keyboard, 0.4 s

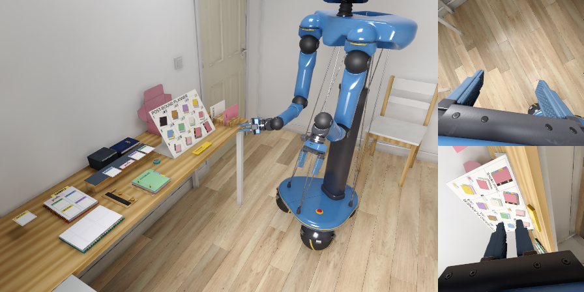R 97 817 1588, -96 19 21, 11 93 -34, 20. L 372 778 1089, -30 89 -35, -37 23 90, 94. Base. Camera 919, -2 51 86, 100 4 0

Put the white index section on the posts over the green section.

R> a5 r18 w71 k26 e17 l3
